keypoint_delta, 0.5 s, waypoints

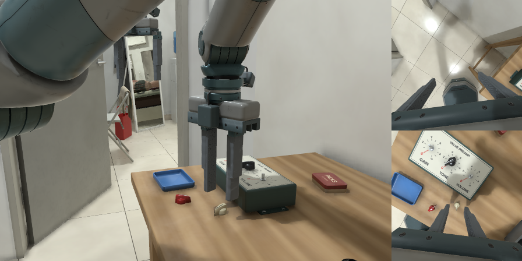R 45 245 570, 0 100 0, 69 0 -72, 44. L -177 71 1033, 0 100 0, 89 0 -45, 128. Camera 1074, 0 23 97, 100 0 0

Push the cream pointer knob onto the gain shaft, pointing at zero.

R502536500498500498500500499 L500500500500500500500500500
